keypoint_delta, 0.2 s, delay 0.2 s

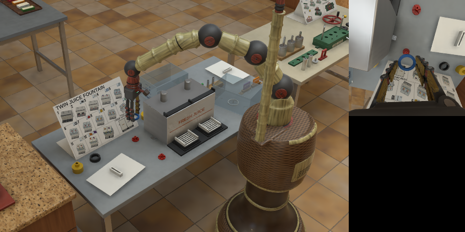R -198 1439 1898, -2 100 0, -47 -1 -89, 54. Base. Camera 1616, 1 61 79, 100 -1 0

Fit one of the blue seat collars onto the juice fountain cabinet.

R568417548503500489502501510 B500500500
